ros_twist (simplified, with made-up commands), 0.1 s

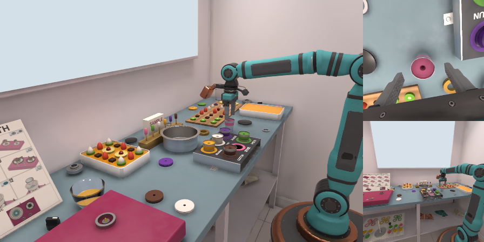R 557 137 103, -1 0 -100, -29 96 0, 82. Base. Camera -202 1181 524, 69 -64 -33, -68 -73 -2

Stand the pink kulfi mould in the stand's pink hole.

twist: {linear: {x: 0.000, y: 0.000, z: 0.000}, angular: {x: 0.00, y: 0.00, z: 0.00}}
gripper: {position: 0.082}
cmd_vel: {linear: {x: 0.000, y: 0.000}, angular: {z: 0.00}}
